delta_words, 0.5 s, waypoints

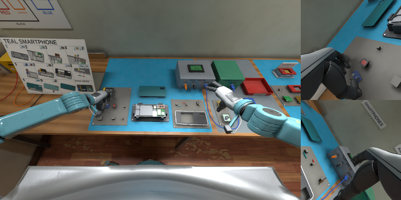R 295 460 296, 6 90 43, -36 -39 85, 96, tips 15 -12 123, 21 106 124, 4 106 125. L -245 568 323, 0 100 3, -27 3 -96, 21, tips 17 -22 106, 17 -73 108, 6 -43 74. Base. Head 0 58. Camera 586, 0 85 53, 100 0 0

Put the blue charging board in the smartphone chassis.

R right 0 tipaway 0 L down 21 tipaway 0 open 1t500500500i500500500m500500500 B500500500 E500499
